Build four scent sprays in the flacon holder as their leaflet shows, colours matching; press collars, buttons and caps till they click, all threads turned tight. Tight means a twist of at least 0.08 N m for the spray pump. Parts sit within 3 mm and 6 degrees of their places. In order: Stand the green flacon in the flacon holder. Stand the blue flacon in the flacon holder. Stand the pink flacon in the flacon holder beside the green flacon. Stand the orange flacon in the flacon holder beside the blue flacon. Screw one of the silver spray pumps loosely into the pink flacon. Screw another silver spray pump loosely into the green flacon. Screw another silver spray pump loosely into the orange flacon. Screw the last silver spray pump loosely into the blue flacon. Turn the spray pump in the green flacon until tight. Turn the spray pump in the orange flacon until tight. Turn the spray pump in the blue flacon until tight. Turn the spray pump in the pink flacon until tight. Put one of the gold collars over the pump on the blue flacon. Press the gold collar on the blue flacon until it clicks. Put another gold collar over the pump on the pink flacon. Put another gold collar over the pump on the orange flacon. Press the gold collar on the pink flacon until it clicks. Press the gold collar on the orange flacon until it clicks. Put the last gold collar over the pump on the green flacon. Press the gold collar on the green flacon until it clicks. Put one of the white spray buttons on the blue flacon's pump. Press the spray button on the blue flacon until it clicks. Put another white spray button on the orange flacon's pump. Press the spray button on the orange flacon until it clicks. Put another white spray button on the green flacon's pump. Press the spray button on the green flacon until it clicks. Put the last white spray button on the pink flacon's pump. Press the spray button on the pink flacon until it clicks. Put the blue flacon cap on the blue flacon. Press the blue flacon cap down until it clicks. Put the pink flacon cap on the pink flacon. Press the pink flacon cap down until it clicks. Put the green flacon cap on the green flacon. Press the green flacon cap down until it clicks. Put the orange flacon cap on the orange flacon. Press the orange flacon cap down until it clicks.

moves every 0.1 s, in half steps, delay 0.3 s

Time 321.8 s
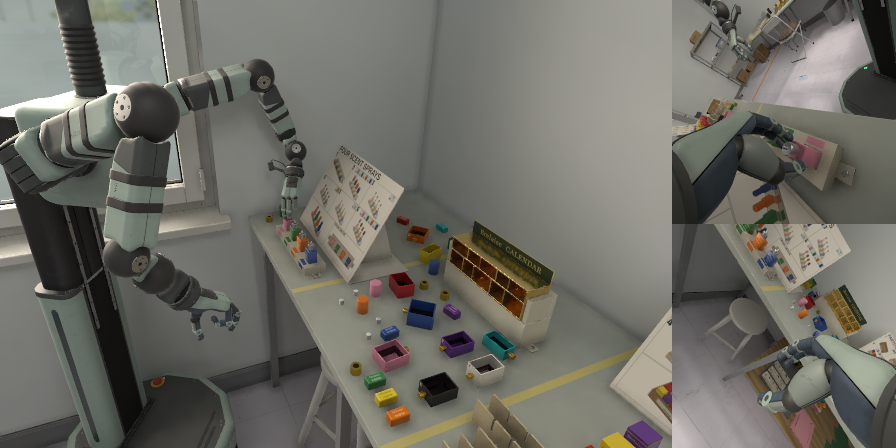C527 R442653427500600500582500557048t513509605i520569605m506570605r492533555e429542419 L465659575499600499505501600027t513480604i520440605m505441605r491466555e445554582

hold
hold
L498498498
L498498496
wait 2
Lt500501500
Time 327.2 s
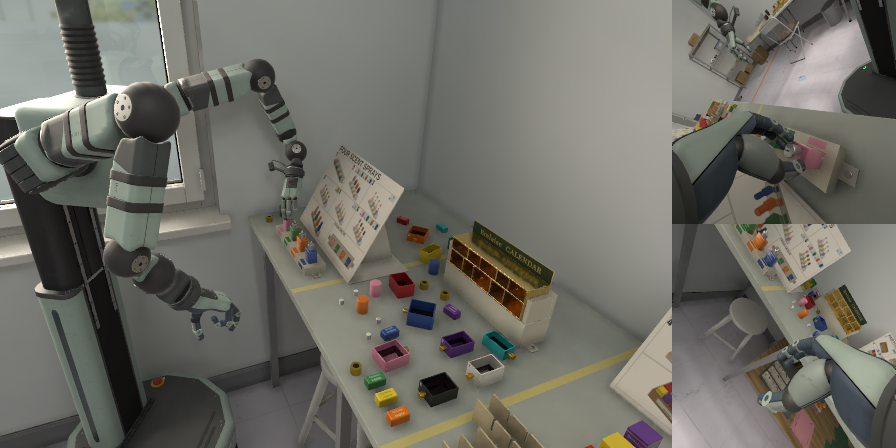C527 R442653427500600500582500557048t513509605i520569605m506570605r492533555e429542419 L465659573500600499508501600023t513479604i520443606m505442605r491466555e445554580

Lt501493498i499505498m500503499
Lt502479492i498511496m500508496r500500498
L498498500500504500500t504470486i497515493m499512493
L498498498500518500500r500500498
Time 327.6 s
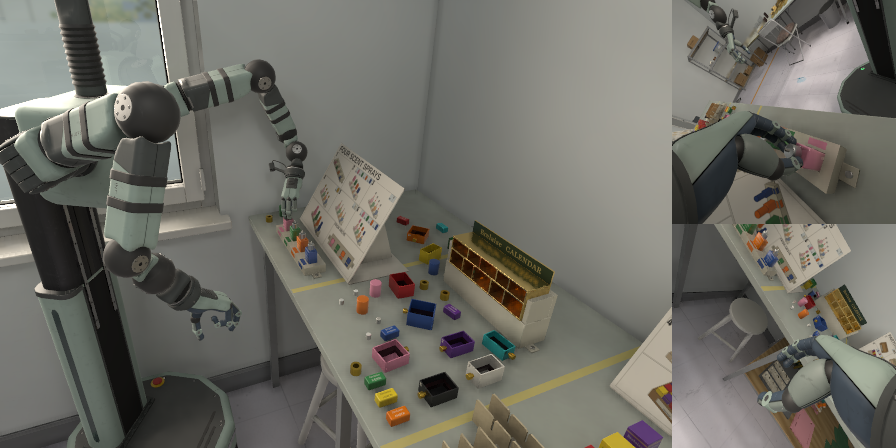C527 R442653427500600500582500557048t513509605i520569605m506570605r492533555e429542419 L465659573500600499509501600014t513475605i521448606m505448605r491466555e445554580

L498498498500536500500t504472487i496517493m500513494r500500498
L498498498500554500500r500500498
L498498498500566500500r500500498
L496498498502570500500t501470484i495520491m499513493r500500498
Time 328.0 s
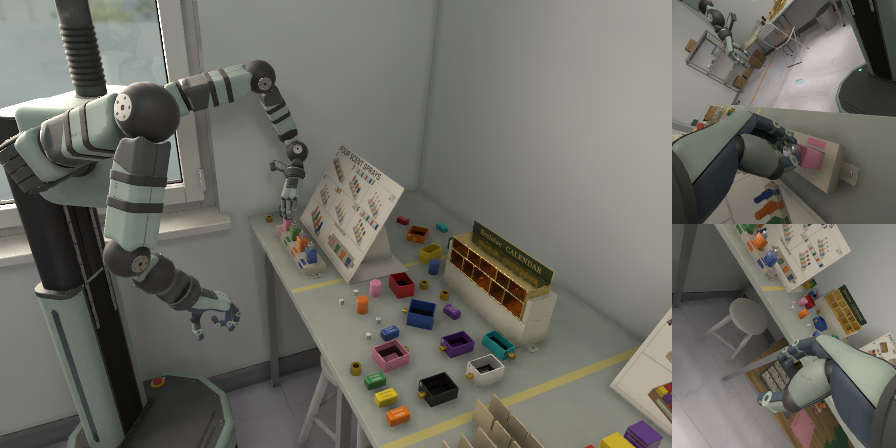C527 R442652427500600500582500557048t513509605i520569605m506570605r492533555e429542419 L465659573500600499518501598009t512471604i521449605m504449604r491466553e446555579

L494498499502572500500t499469484i495521491r500500498
L494498499500572500500t497469484i495522490r500499498
L496498498500570500500t496474487i492519492r500499498
L496500498500560500500t493486494i492510496m503509496r500499498
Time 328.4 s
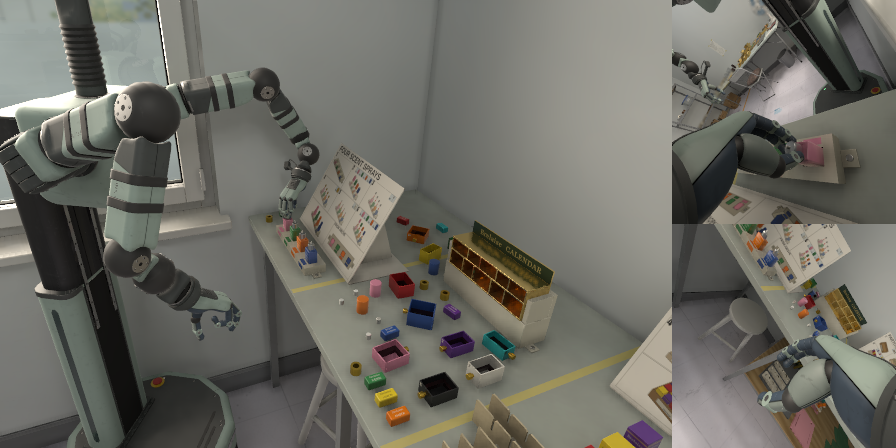C527 R443653427500600500582500557048t513509605i520569605m506570605r492533555e429542419 L465659573500600500560500580007t519471604i522448606m503453604r491466551e450560570

L494500497500546500500t491490496r500499498
L492500497500526500500t489495497i494513495m504507496
Lt490497498i494513495m504505497r500499499
Lt492499499i494512496m503501499
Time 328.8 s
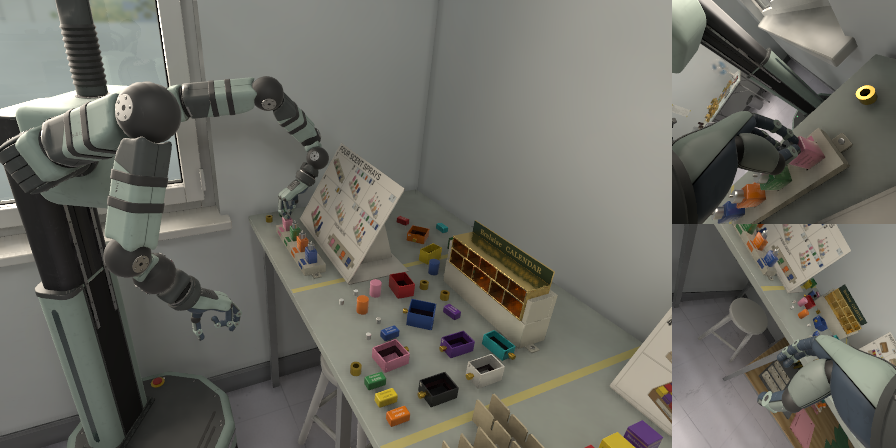C527 R443653427500600500582500557048t513509605i520569605m506570605r492533555e429542419 L466658573500600499590500544001t519463602i524448606m501452604r491465548e453563560

Lt499501500i496510497m502495502
Lt502499500i498507498m500495502
Li501501500m499500500
L498496500t501497499i502497501m499504498
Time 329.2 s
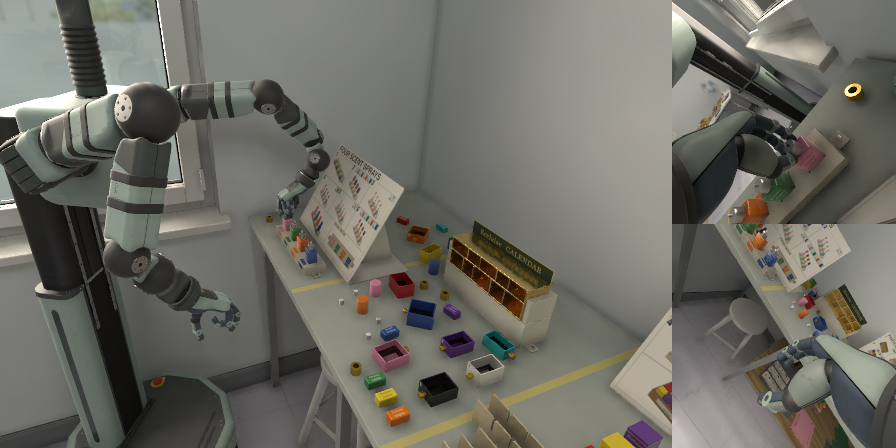C527 R442653427500600500582500557048t513509605i520569605m506570605r492533555e429542419 L465659573500600499593501537005t509469603i521446606m505456602r491464547e453563558

Li501497500m500503498
Lt501499499i500498500m500500499
Li500498500
Lt500503500i500496500m500497501
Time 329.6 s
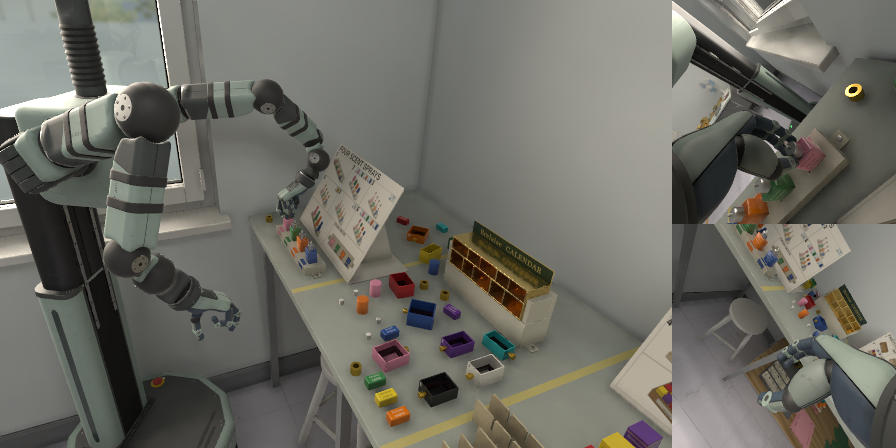C527 R443653427500600500582500557048t513509605i520569605m506570605r492533555e429542419 L465658573500600500593500537008t509471603i522446607m504454603r491464547e453563558

Lt501508501i499494499m500492502r500501502
Lt502510501m501489502r500502505
Lt503508501i499498499m501490502r500502505
Li499500500r500501505
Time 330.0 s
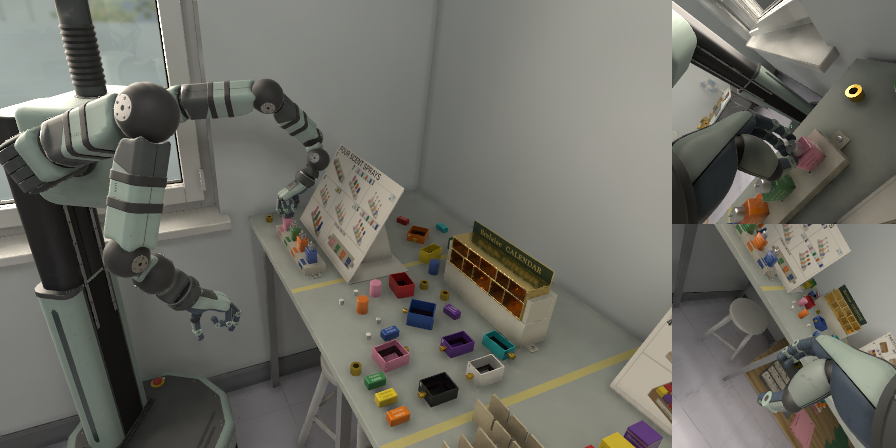C527 R442653427500600500582500557048t513509605i520569605m506570605r492533555e429542419 L465658573500600500593500537012t509472603i522442607m504452603r491464547e453563558

L496496498i499501500m500497501r500501504
L498482498
L496466496m500499500
L488458481
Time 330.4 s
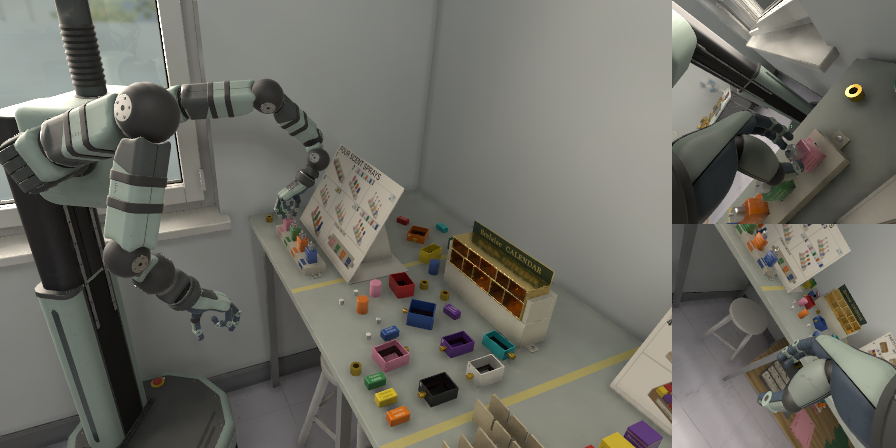C527 R442653427500600500582500557048t513509605i520569605m506570605r492533555e429542419 L465658573500600500593500537028t512481604i520439606m505441605r491466553e453563558

L480462458
L470476434
L463488419
L460496415
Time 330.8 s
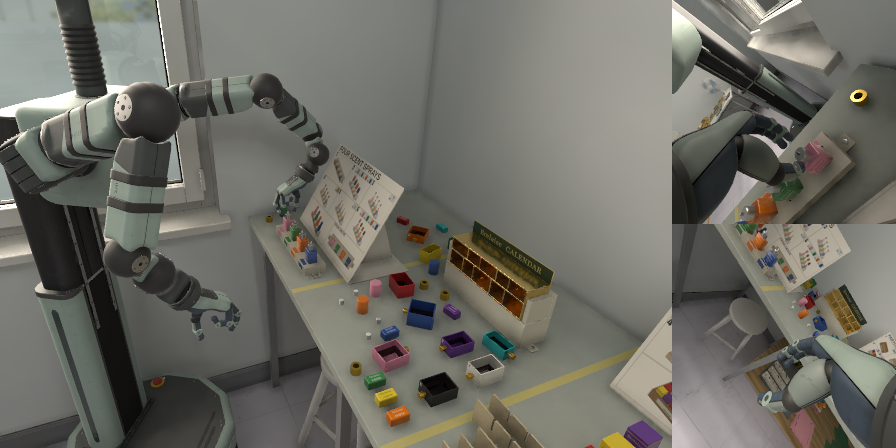C527 R443653427500600500582500557048t513509605i520569605m506570605r492533555e429542419 L464653571500600500593500537029t512481604i520439606m505440605r491467555e453558555

L465498421
L470500436
L478500454500500500500
L486500475
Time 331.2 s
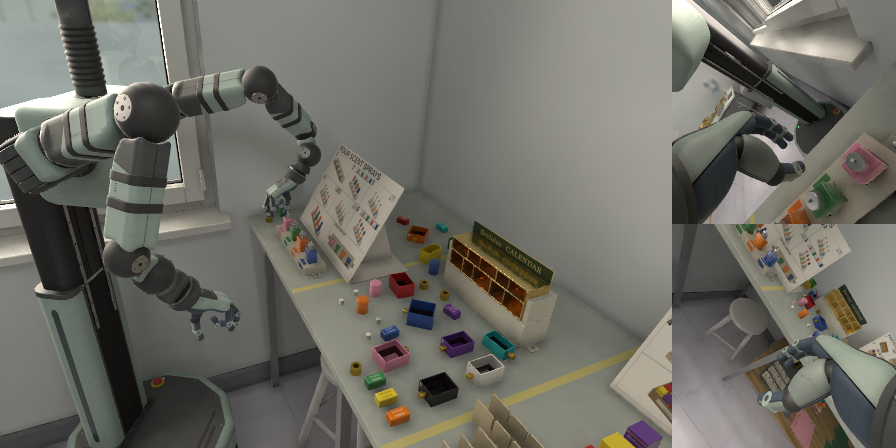C527 R442653427500600500582500557048t513509605i520569605m506570605r492533555e429542419 L457650553500600500593500537029t512481604i520439606m505440605r491467555e450551536

hold
hold
hold
hold
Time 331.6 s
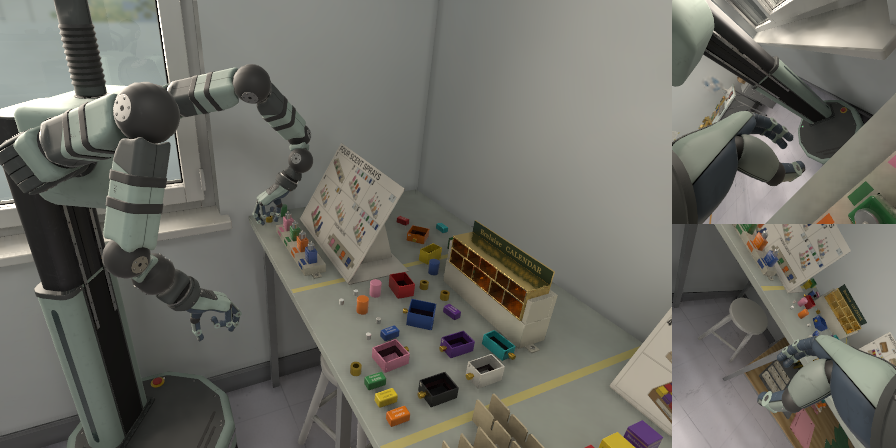C527 R442653427500600500582500557048t513509605i520569605m506570605r492533555e429542419 L454650545500600500593500537029t512481604i520439606m505440605r491467555e449550531

hold
L498500502
hold
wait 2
B500499502
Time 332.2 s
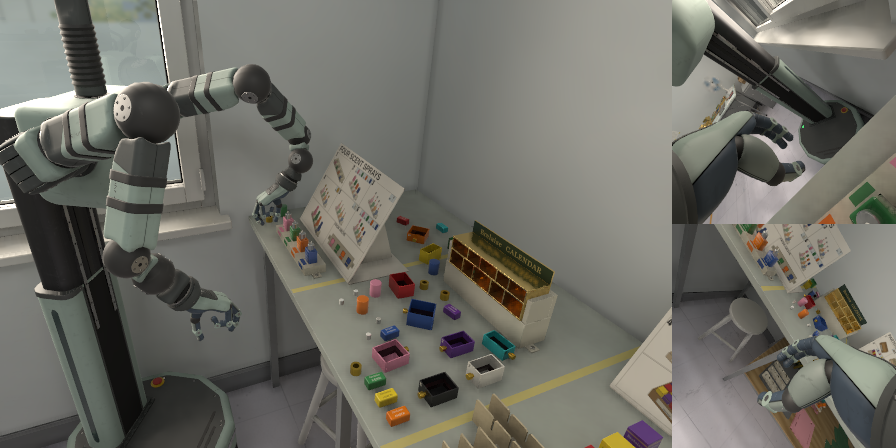C527 R442653427500600500582500557048t513509605i520569605m506570605r492533555e429542419 L454650545500600500593500537029t512481604i520439606m505440605r491467555e449550531

B501497508
B503493517
B504488527
B505484536
B507481545
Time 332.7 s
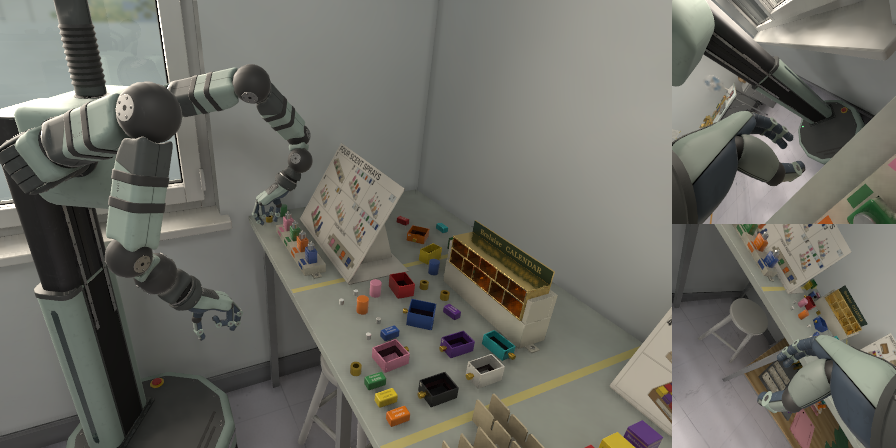C527 R444652428500600500581500559048t513509605i520569605m506570605r492533555e431542419 L453650546500600500592500539029t512481604i520439606m505440605r491467555e448550532

B508478552
B509475559
B510473565
B512470572
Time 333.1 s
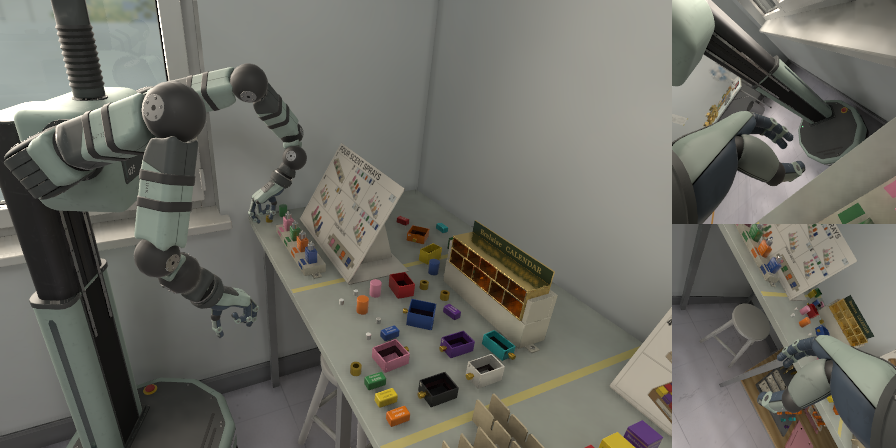C527 R454653431500600500573500568048t513509605i520569605m506570605r492533555e442542421 L448650550500600500586500550029t512481604i520439606m505440605r491467555e445550535

B513468577
B513466581
B514466582
B514465584
